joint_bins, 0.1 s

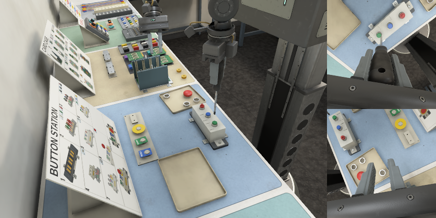R joints 92 59 -97 133 -51 -5 91, 432 -206 237, 19 52 -83, 94 -34 0, 24. L joints 113 9 -109 134 -64 6 -27, 355 89 247, 0 0 -100, -86 -52 0, 33. Torso joints 859. Base. Camera 717 589 617, -27 -73 -62, -91 40 -8

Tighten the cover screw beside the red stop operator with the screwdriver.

128 128 128 128 128 128 128 56 127 124 130 125 127 129 171 1 128 128 128 128
